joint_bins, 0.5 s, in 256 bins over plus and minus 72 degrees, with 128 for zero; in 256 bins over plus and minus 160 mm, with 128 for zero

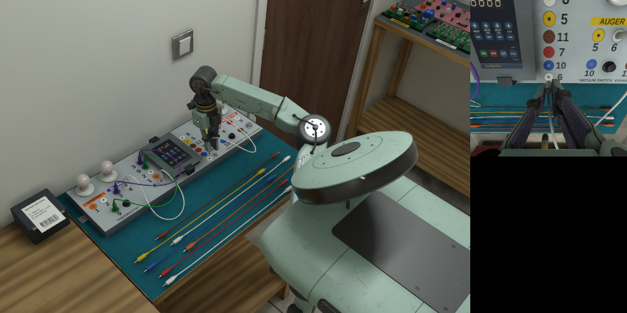R joints 62 112 -85 83 -66 105 24, 721 -165 955, -14 0 -99, 0 -100 0, 11. Torso joints 584. Base. Camera -166 676 2112, 48 -52 -70, -70 -71 5

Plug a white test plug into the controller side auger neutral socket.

129 126 126 131 126 125 129 4 128 128 128 128
